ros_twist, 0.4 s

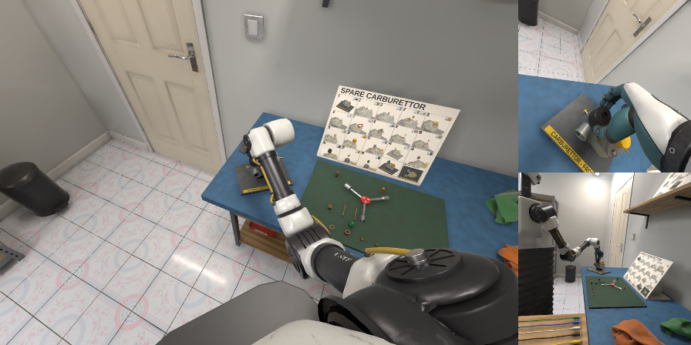R 579 -267 121, 5 0 -100, 99 9 5, 42, tips 15 18 124, 24 75 125, 7 75 125, -10 40 66, -22 39 59. Base. Head -26 49. Camera 68 -37 694, 58 -28 -76, -43 -90 0

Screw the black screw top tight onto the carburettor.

twist: {linear: {x: -0.001, y: 0.001, z: -0.001}, angular: {x: 0.00, y: -0.01, z: 1.89}}
gripper: {position: 0.033}
thumb: {thumb_x: 0.000, thumb_y: 0.013, thumb_z: 0.000}
index: {index_x: 0.000, index_y: -0.011, index_z: 0.000}
middle: {middle_x: 0.000, middle_y: -0.013, middle_z: 0.000}
ring: {ring_x: 0.000, ring_y: 0.000, ring_z: 0.000}
little: {little_x: 0.000, little_y: 0.000, little_z: 0.000}
cmd_vel: {linear: {x: 0.000, y: 0.000}, angular: {z: 0.000}}
head: {pan: 0.00, tilt: 0.00}
